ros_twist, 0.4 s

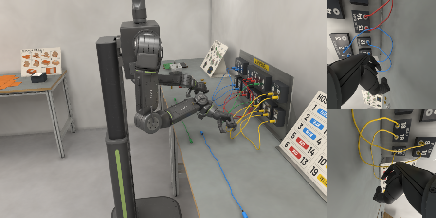R 428 -204 71, 16 -71 -69, 99 16 6, 13, tips 14 21 90, 14 58 92, 5 36 62, -8 34 55, -18 32 50. L 419 357 71, 13 71 -69, -99 12 -6, 13, tips 14 -21 91, 14 -58 92, 5 -37 63, -8 -33 55, -18 -33 50. Base. Camera 29 -1338 687, 8 92 -38, 99 -10 -5

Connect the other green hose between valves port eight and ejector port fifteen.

right_twist: {linear: {x: -0.017, y: -0.027, z: -0.026}, angular: {x: -0.03, y: -0.02, z: -0.19}}
right_gripper: {position: 0.013}
right_thumb: {thumb_x: 0.000, thumb_y: 0.000, thumb_z: 0.000}
right_index: {index_x: 0.000, index_y: 0.000, index_z: 0.000}
right_middle: {middle_x: 0.000, middle_y: 0.000, middle_z: 0.000}
right_ring: {ring_x: 0.000, ring_y: 0.000, ring_z: 0.000}
right_little: {little_x: 0.000, little_y: 0.000, little_z: 0.000}
left_twist: {linear: {x: -0.011, y: 0.022, z: -0.027}, angular: {x: 0.02, y: -0.02, z: 0.12}}
left_gripper: {position: 0.013}
left_thumb: {thumb_x: 0.000, thumb_y: 0.000, thumb_z: 0.000}
left_index: {index_x: 0.000, index_y: 0.000, index_z: 0.000}
left_middle: {middle_x: 0.000, middle_y: 0.000, middle_z: 0.000}
left_ring: {ring_x: 0.000, ring_y: 0.000, ring_z: 0.000}
left_little: {little_x: 0.000, little_y: 0.000, little_z: 0.000}
cmd_vel: {linear: {x: 0.000, y: 0.000}, angular: {z: 0.000}}
